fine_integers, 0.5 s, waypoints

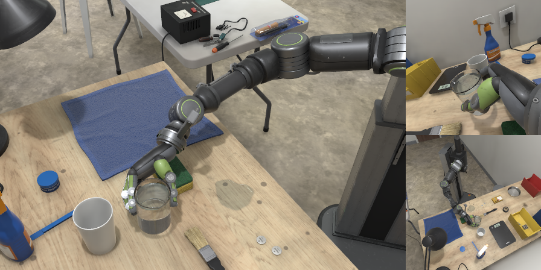R 484 -618 974, 78 41 -47, 46 -89 -1, 63, tips 13 8 113, 25 87 113, 7 86 114, -12 86 111, -28 81 97. Camera 952 -390 1652, -70 -18 -69, -25 97 0
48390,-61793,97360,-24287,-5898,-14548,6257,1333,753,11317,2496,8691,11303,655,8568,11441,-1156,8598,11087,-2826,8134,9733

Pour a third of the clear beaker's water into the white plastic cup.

44768,-66612,101734,-26029,-2928,-15197,4703,1962,5172,10218,2424,6930,11353,626,7323,11325,-1149,8092,11101,-2825,8059,9734
